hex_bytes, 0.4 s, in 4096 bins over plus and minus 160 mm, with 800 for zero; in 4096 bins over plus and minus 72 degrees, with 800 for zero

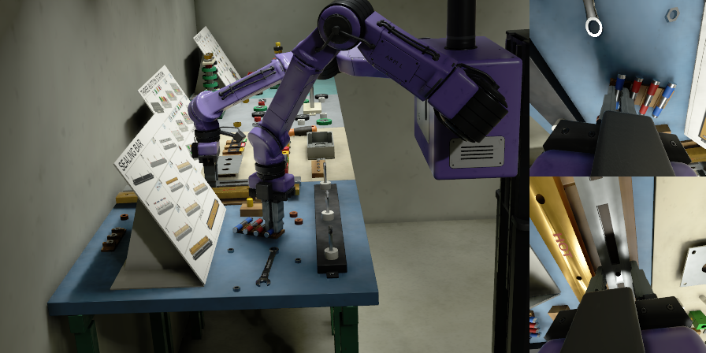R -183 627 1877, 0 100 0, 3 0 100, 44. L -19 632 1562, 0 100 1, -88 -1 48, 11. Base. Camera 655, -2 31 95, 100 6 0

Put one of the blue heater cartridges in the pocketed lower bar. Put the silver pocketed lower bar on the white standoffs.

8018037A68008008009967F97FB7A9800800800E80800800800
